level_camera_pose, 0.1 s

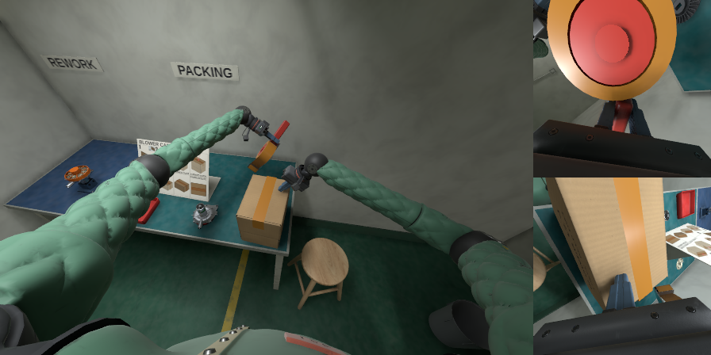R 65 649 552, -56 81 14, -79 -58 20, 0. L 48 581 811, 79 55 -25, -17 60 78, 22. Base. Head 5 46. Camera 876, 0 72 69, 100 0 0
R516662388444581514421442520000 L512645453579555475483560578022 B500500500 E500500

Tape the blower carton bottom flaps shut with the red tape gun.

R516663388444582514421443520000 L508655453569569477475552582000
